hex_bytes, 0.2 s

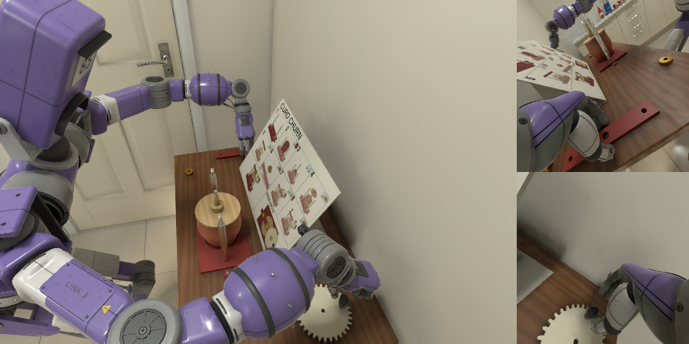R 200 656 324, -3 100 -1, 98 3 22, 45, tips 15 16 124, 23 77 125, 6 77 125, -10 40 66. L -58 721 911, 0 100 0, -22 0 98, 37, tips 15 -20 124, 23 -71 125, 6 -72 125, -10 -40 66. Base. Camera 740, 0 68 74, 100 0 0

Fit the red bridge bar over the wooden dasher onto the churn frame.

80080080080080080085F8008008008008008008008008008008008007FF80081C800800800DF28007B580180082780080082F800800800800800800800
